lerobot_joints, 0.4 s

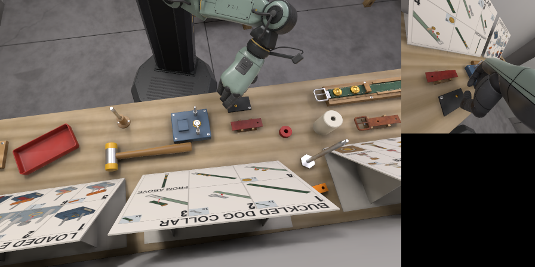R joints -63 19 89 -45 -109 81, 431 379 50, 6 -9 -99, 84 -54 10, 6, tips 22 38 129, 24 73 131, 8 53 89, -13 48 79. Torso joints 710. Base. Camera 793 344 708, -33 -7 -94, -17 98 -1
{"j1.pos": -63.5, "j2.pos": 18.7, "j3.pos": 88.6, "j4.pos": -45.0, "j5.pos": -109.0, "j6.pos": 80.8, "grip.pos": 5, "thumb_x.pos": 22.5, "thumb_y.pos": 37.5, "thumb_z.pos": 128.6, "index_x.pos": 23.9, "index_y.pos": 72.6, "index_z.pos": 130.6, "middle_x.pos": 8.2, "middle_y.pos": 52.8, "middle_z.pos": 89.4, "ring_x.pos": -13.4, "ring_y.pos": 48.5, "ring_z.pos": 79.2, "t1.pos": 710.3, "forward.pos": 0.0, "left.pos": 0.0, "turn_left.pos": 0.0}

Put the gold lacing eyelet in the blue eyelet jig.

{"j1.pos": -63.9, "j2.pos": 18.8, "j3.pos": 86.1, "j4.pos": -43.9, "j5.pos": -107.7, "j6.pos": 83.1, "grip.pos": 4, "thumb_x.pos": 22.5, "thumb_y.pos": 39.5, "thumb_z.pos": 128.7, "index_x.pos": 23.8, "index_y.pos": 73.2, "index_z.pos": 129.8, "middle_x.pos": 7.2, "middle_y.pos": 52.7, "middle_z.pos": 89.5, "ring_x.pos": -13.4, "ring_y.pos": 48.5, "ring_z.pos": 80.2, "t1.pos": 710.3, "forward.pos": 0.0, "left.pos": 0.0, "turn_left.pos": 0.0}
